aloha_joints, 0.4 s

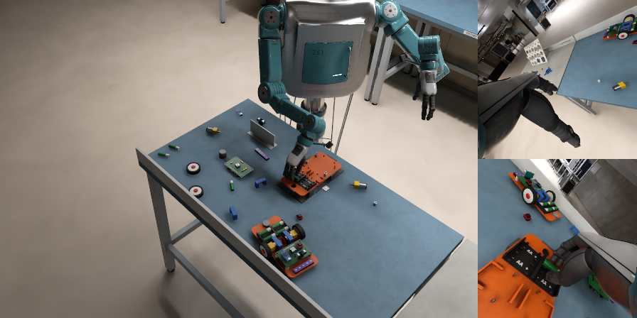R joints 30 2 -32 77 -22 -92 77, 526 -178 52, 2 -3 -100, 64 -77 4, 20, tips 15 28 125, 24 63 125, 7 63 126. L joints 44 38 -15 122 41 -110 32, 467 279 327, 0 0 -100, -100 0 0, 96, tips 15 12 123, 21 -106 124, 4 -106 125. Torso joints 430. Base. Camera 1809 -462 1389, -72 4 -69, 6 100 0
[0.776, 0.671, -0.263, 2.129, 0.720, -1.921, 0.565, 1.00, 0.015, 0.012, 0.123, 0.021, -0.106, 0.124, 0.004, -0.106, 0.125, 0.530, 0.044, -0.559, 1.347, -0.386, -1.603, 1.345, 0.21, 0.015, 0.028, 0.125, 0.024, 0.063, 0.125, 0.007, 0.063, 0.126, 0.430, 0.000, 0.000, 0.000]

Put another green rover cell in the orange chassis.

[0.777, 0.671, -0.264, 2.130, 0.720, -1.922, 0.565, 1.00, 0.015, 0.012, 0.123, 0.021, -0.106, 0.124, 0.004, -0.106, 0.125, 0.502, 0.109, -0.521, 1.517, -0.354, -1.686, 1.259, 0.31, 0.015, 0.024, 0.125, 0.023, 0.068, 0.125, 0.007, 0.069, 0.126, 0.430, 0.000, 0.000, 0.000]
